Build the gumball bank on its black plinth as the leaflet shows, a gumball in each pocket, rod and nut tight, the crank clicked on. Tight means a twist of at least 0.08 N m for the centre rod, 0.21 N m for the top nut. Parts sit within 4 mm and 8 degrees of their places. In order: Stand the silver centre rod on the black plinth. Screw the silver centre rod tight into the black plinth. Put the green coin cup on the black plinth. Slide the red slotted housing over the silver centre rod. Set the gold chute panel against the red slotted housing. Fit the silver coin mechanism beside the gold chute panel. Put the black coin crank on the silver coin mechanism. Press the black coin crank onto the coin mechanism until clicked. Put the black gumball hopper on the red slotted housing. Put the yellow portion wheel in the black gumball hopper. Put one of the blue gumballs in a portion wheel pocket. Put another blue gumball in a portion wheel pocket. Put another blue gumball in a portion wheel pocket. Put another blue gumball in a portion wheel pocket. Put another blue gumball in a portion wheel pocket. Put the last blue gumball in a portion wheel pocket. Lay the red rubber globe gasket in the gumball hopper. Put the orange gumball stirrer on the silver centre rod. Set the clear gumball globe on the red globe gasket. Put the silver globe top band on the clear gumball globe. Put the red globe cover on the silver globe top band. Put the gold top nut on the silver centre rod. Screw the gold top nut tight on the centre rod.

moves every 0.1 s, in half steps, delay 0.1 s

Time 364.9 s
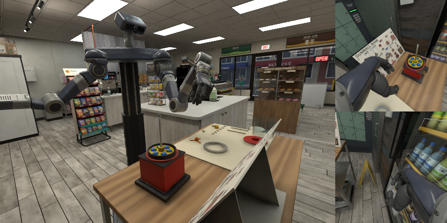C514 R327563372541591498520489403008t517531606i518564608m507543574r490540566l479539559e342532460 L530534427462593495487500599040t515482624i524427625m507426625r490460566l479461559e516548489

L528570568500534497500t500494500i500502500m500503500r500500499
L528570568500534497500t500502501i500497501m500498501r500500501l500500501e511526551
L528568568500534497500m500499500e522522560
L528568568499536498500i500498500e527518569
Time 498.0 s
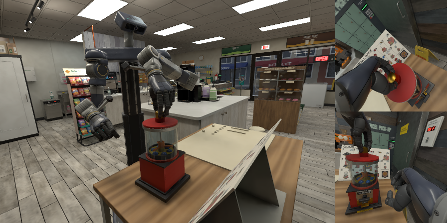C514 R451559391564576488528462412008t517531606i518564608m507543574r490540566l479539559e387564487 L491534386500600500453500588023t516472624i524435625m505435625r490460563l479460556e528508467

L500498500498526501500t502471489i497515495r500500497l500500498
L498498501498540501500r500500497l500500498
L497498503500552500500
L498498504500558500500r500499498l500499498e527506519
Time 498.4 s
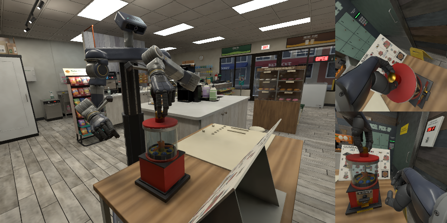C514 R451559391564576488528462412008t517531606i518564608m507543574r490540566l479539559e387564487 L491534386500600500476500597022t518472624i523435625m506436625r490460559l479460554e532510470

L498498504498560501500t498470488r500499498l500499498
L498496504498560501500
L498496504500560500500t496470488m500513494r499499499l500499499
L498496504500560500500
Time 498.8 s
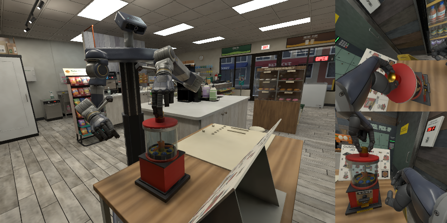C514 R451559391564576488528462412008t517531606i518564608m507543574r490540566l479539559e387564487 L491534386500600501520499598022t520472624i523435625m506436625r490459557l478459552e536512473

L498496504498560501500t495471489i499514496r500499499e502494499
L498496504498544501500
L500496503499520498500
L498496504500506500500t494471488i499513495r500499499
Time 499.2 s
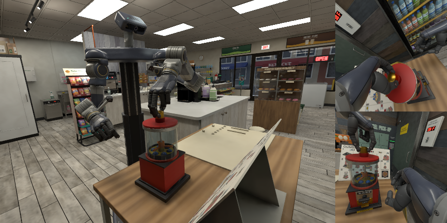C514 R451559391564576488528462412008t517531606i518564608m507543574r490540566l479539559e387564487 L491534386500600500553500585021t520472624i524436625m506436625r490458556l478458551e536511473

hold
Lt496472489i498512496
L500496503500500500500t496486496i499505499m500506498
L500496503500498500500t500501500i499500500m500500501r500501500
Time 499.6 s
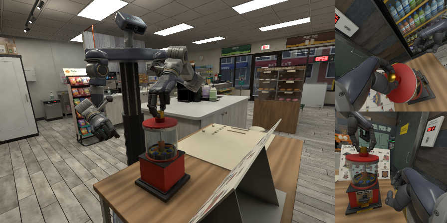C514 R451559391564576488528462412008t517531606i518564608m507543574r490540566l479539559e387564487 L491534386499600500554500584021t519472624i524436625m506436625r490457556l478458551e536511473

L500496503499496498500t500502500i500498500m500499500
L500498503499492498500t500502500i500497500m500498500
L500500503500476500500t500502500i500497500m500497499
L500500503501454502500
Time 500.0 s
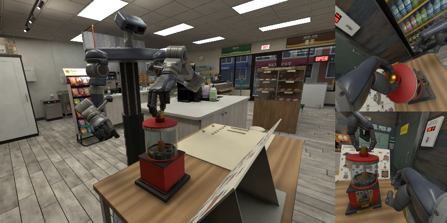C514 R450559391564576488528462412008t517531606i518564608m507543574r490540566l479539559e387564487 L491534386500600500549500587027t520475624i524433625m506433626r490458556l478458551e537511473

L500500503502430499500e486508493
L500500503502408499500t498501500m500499500r500501502l501502502
L498500501500396500500t497500500r500499504l501502503
L500500500500394500500r500501505
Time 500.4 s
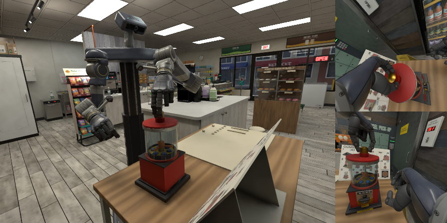C514 R451559391564576488528462412008t517531606i518564608m507543574r490540566l479539559e387564487 L491534386499600501492499600030t519476624i524431625m506431625r490459557l479459552e532512470

L500498500500422497500t498500500l500501505
L500498503500464497500t498500500i500499500r500500502
Lr500500502
Lr500500502l500500502
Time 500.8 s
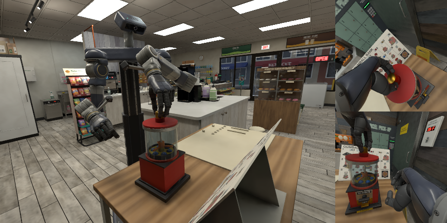C514 R450559391564576488528462412008t517531606i518564608m507543574r490540566l479539559e387564487 L491534386500600500448500586030t516476624i524431625m506431625r490459562l479461558e526510466

hold
Lr500500502
Lt500495500i500504500m500505500r500500503
L500498503500502500500
